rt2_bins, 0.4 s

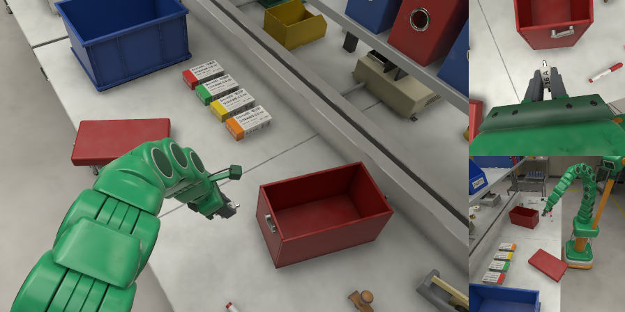R 535 234 198, 46 -11 -88, -20 -98 2, 19. Camera 275 -160 992, 36 51 -78, 84 -55 2

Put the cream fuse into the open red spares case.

0 206 99 159 126 118 120 255
